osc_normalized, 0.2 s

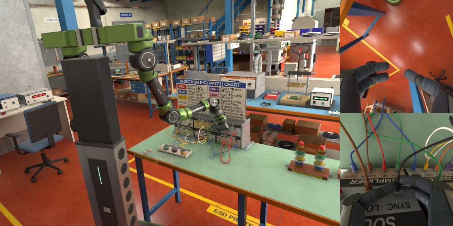R 501 -554 123, 20 7 -98, 16 98 10, 4, tips 0 -8 126, 12 13 130, -12 13 131. L 371 319 136, 25 11 -96, -42 91 0, 27, tips 0 23 129, 12 -21 131, -12 -21 131. Base. Camera -1069 -806 838, 88 35 -33, 34 -94 -9

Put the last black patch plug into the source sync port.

[0.000, 0.000, 0.000, 0.000, 0.000, 0.000, 1.00, 0.000, 0.019, -0.022, 0.000, -0.016, -0.013, 0.000, -0.015, -0.015, 0.000, 0.000, 0.000, 0.000, 0.000, 0.000, 0.57, 0.000, 0.000, 0.000, 0.000, 0.000, 0.000, 0.000, 0.000, 0.000, 0.000, 0.000, 0.000]
